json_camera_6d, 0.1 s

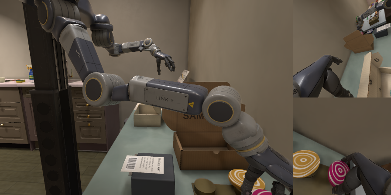R 262 221 340, 1 98 21, 95 6 -32, 83, tips 15 -2 125, 24 97 127, 6 96 125, -10 41 58, -21 40 52. L 116 -160 1001, 21 98 4, -59 9 81, 96, tips 15 12 123, 23 -105 125, 6 -106 126, -10 -40 66, -22 -39 60. Base. Camera 357, -1 -98 -21
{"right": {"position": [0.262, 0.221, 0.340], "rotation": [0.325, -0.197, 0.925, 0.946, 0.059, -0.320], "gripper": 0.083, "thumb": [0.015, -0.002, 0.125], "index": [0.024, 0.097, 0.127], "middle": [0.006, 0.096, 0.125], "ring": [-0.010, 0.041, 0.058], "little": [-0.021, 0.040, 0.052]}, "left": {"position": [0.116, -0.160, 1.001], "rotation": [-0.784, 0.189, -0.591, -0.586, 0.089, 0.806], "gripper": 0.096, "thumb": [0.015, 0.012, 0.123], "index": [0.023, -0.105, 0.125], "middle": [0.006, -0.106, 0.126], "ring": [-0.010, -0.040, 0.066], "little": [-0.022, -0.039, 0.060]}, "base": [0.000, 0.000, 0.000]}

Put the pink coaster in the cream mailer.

{"right": {"position": [0.261, 0.205, 0.337], "rotation": [0.326, -0.198, 0.925, 0.946, 0.061, -0.320], "gripper": 0.069, "thumb": [0.015, 0.015, 0.126], "index": [0.023, 0.093, 0.128], "middle": [0.006, 0.083, 0.125], "ring": [-0.010, 0.041, 0.056], "little": [-0.021, 0.040, 0.052]}, "left": {"position": [0.116, -0.160, 1.001], "rotation": [-0.784, 0.190, -0.591, -0.585, 0.090, 0.806], "gripper": 0.096, "thumb": [0.015, 0.012, 0.123], "index": [0.024, -0.106, 0.124], "middle": [0.006, -0.107, 0.125], "ring": [-0.010, -0.040, 0.066], "little": [-0.021, -0.039, 0.059]}, "base": [0.000, 0.000, 0.000]}
